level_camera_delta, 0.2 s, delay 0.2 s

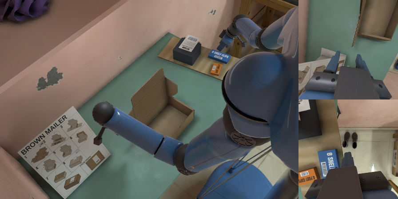R 281 1176 1162, -34 93 15, 51 5 86, 0. L -237 1001 579, -1 96 28, 77 19 -60, 52. Base. Camera 1195, -8 81 58, 99 10 0

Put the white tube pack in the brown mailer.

R496502478500506500501 L500500500 B500500500
